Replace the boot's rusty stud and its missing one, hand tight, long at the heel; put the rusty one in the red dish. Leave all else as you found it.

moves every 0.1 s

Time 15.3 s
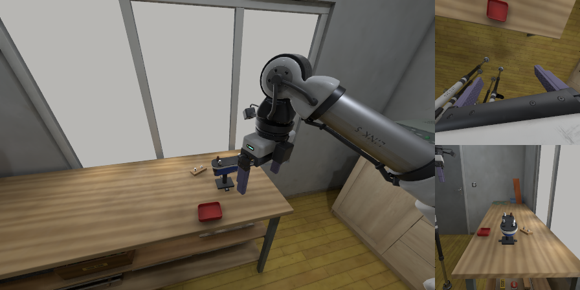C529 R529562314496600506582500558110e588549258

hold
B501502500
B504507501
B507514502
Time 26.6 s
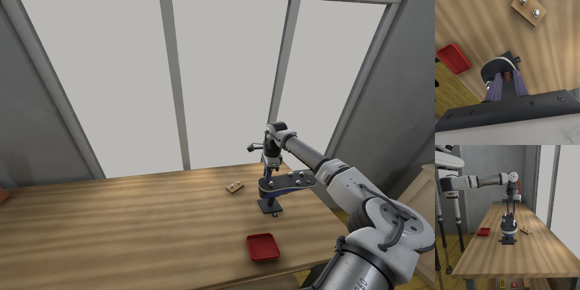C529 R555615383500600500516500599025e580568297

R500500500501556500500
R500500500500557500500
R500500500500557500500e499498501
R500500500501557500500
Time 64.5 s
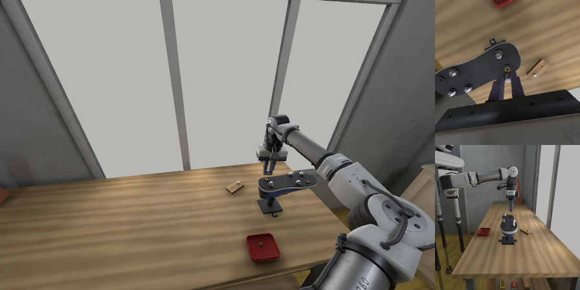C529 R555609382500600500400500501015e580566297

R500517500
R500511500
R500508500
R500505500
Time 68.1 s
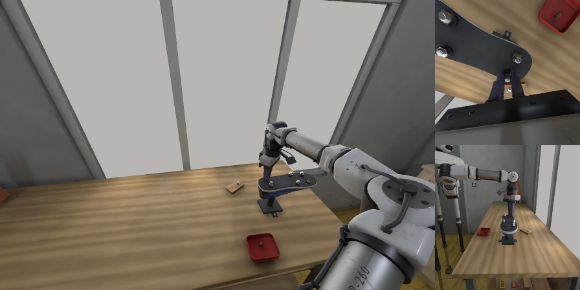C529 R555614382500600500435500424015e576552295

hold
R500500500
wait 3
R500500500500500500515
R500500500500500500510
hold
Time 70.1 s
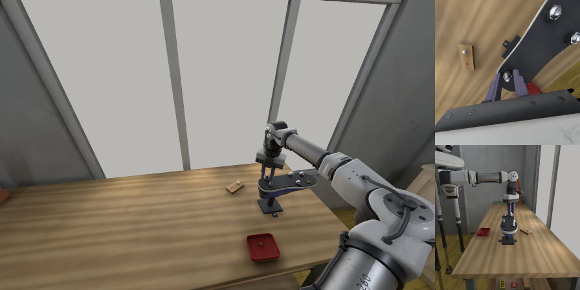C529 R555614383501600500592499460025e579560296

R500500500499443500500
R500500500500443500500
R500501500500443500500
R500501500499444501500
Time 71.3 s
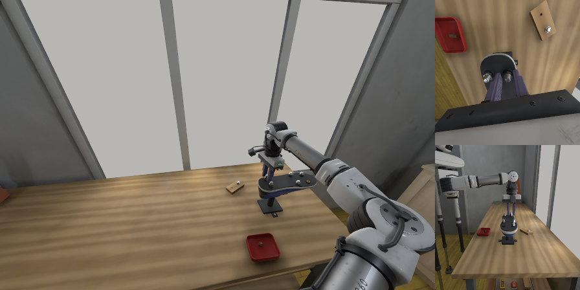C529 R556614382500600500467500595025e580568297

R500500500500443500500
R500500500499443500500
R500500500499444500500
R500500500499452500500
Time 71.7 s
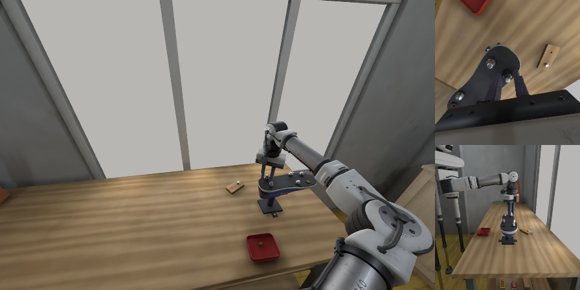C529 R555614382500600500406500533025e580570297

R500500500500472500500
hold
hold
R500500500500500500475
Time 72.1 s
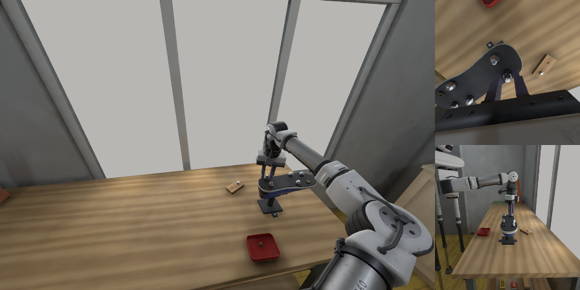C529 R555614382500600500402500518025e580570297

hold
hold
hold
R500500500500502500500
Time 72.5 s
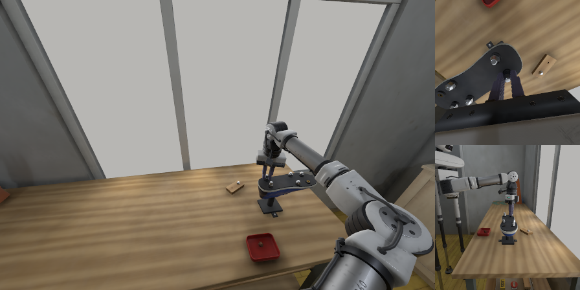C529 R555614382500600500402500518015e580570297

R500500500500519500500
R500500500500540500500
R500501500500553500500e500499499
R500501500500556500500
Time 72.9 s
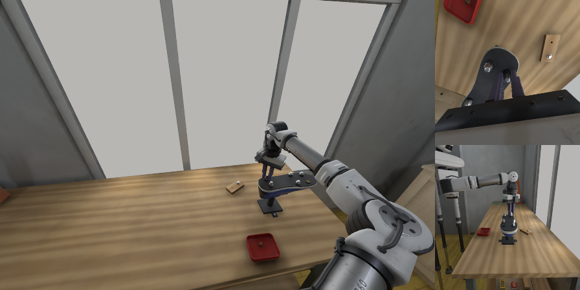C529 R555614383500600500427500568015e580570297

R500501500500556500500
R500501500501556500500
R500501500501557500500
R500501500500557500500
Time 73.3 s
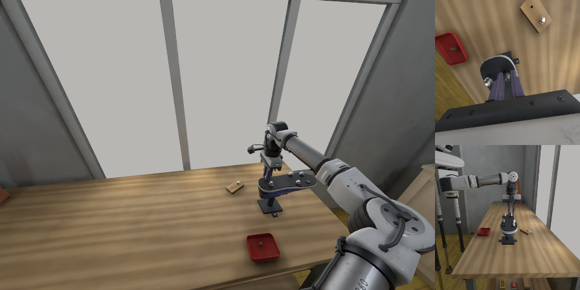C529 R555614383500600500499500600015e580568297

R500501500500556499500
R500501500501556499500
R500501500501557500500
R500501500500557500500e500498499
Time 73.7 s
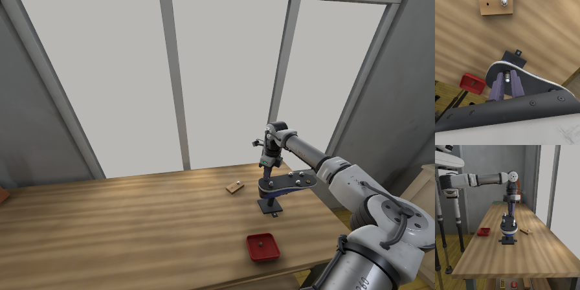C529 R555614383500600500571500570015e580565297

R500501500500556500500
R500501500501556499500
R500501500501557499500
R500501500500557500500
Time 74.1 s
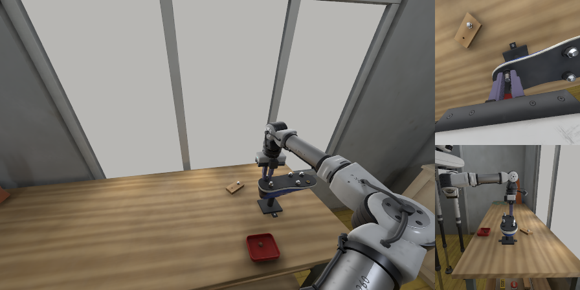C529 R555615383500600500600500498015e580564296

R500501500500557500500
R500501500500556499500
R500501500501556499500
R500501500501557500500
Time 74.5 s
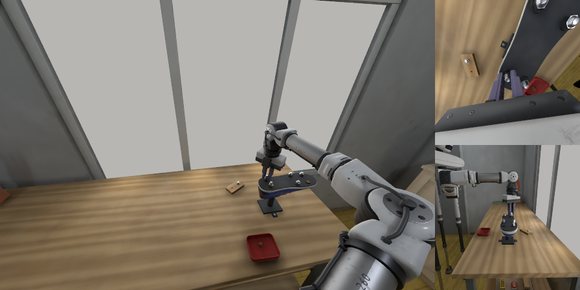C529 R555615383500600500575500434015e579560296

R500501500500557500500
R500501500500556500500
R500501500500556499500
R500501500500557499500
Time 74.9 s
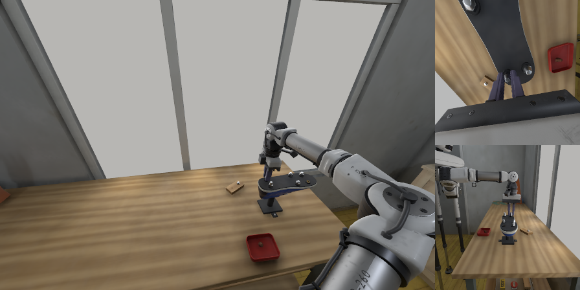C529 R555615383500600500494500400015e578556296

R500501500501557500500
R500501500501555500515e498493498
R500501500500538500510
R500501500500517499500
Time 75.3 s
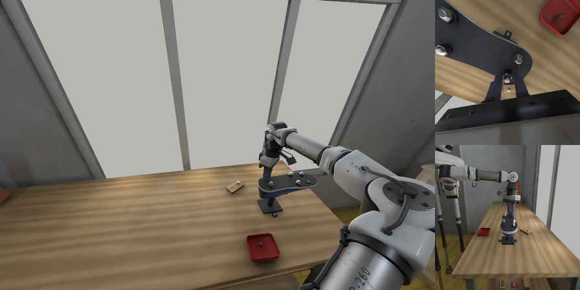C529 R555615383500600500435500424030e577553295

hold
R501499500500500500500
R501500500
R500500500500498500500
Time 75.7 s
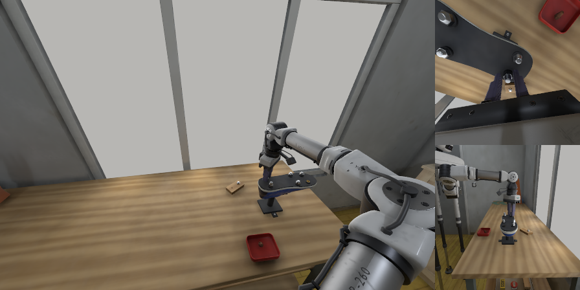C529 R556615383500600500435500424025e576553295

R499500500500482500500
R500500500500461500500
R500500500499447500500
R500500500499444500500
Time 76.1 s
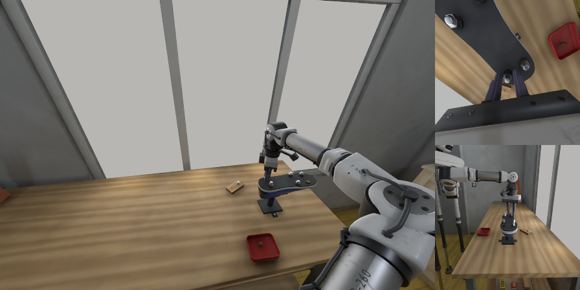C529 R555615382500600500485500401025e577555295

R500500500499443500500
R500501500500443500500
R500501500500443501500
R500500500499444500500
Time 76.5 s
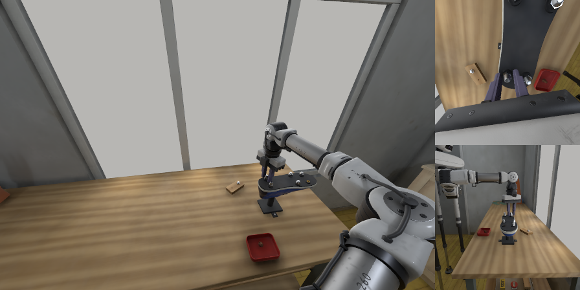C529 R555615382500600500553500415025e579559296

R500500500499444500500
R500500500500444500500
R500500500500443501500
R500500500500443500500
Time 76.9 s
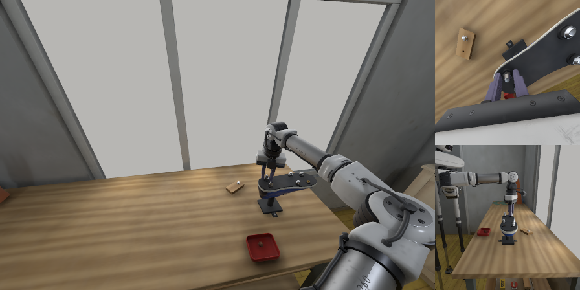C529 R555615382500600500599500489025e579562296

R500501500499444500500
R500500500499444500500
R500500501500443500500
R500500500500443500500
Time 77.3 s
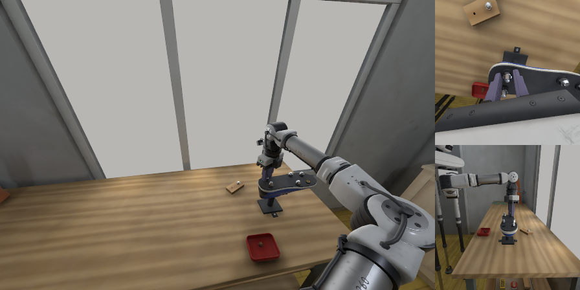C529 R556615383500600500577500564025e580565296

R500500500499444500500
R500500500499444500500
R500501500499443500500
R500501500499443500500
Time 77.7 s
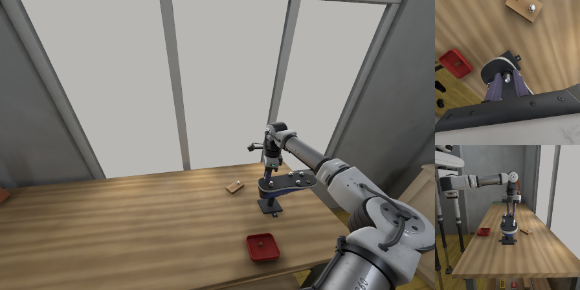C529 R556615382501600500507500600025e580567297

R500500500499444501500
R500500500500444501500
R500500500500443500500
R500500500500443500500
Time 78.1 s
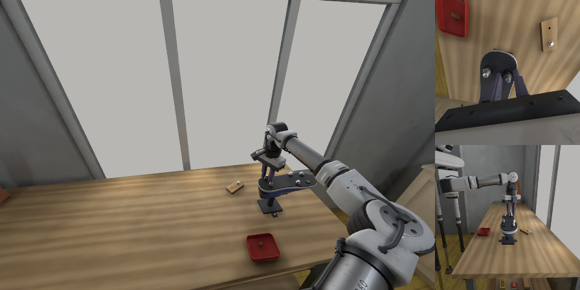C529 R556615382500600500433500574025e580569297

R499500500499444500500
R500500500499445500500
R500500500500461500500
R500500500500483500500
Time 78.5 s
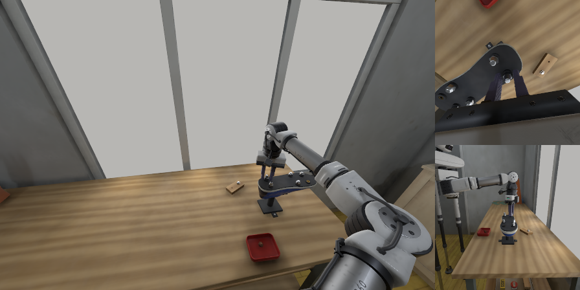C529 R555615382500600500402500519025e581571297

hold
hold
R500500500500500500475
hold
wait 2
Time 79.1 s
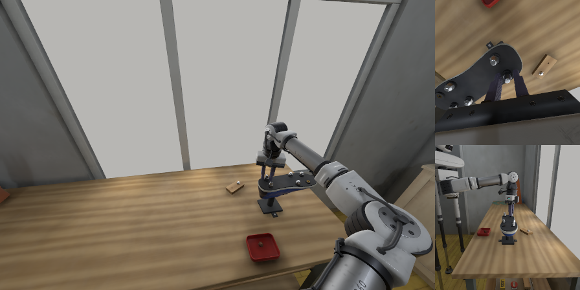C529 R555615382500600500402500518018e580571297

hold
hold
R500500500500509500500
R500500500500529500500
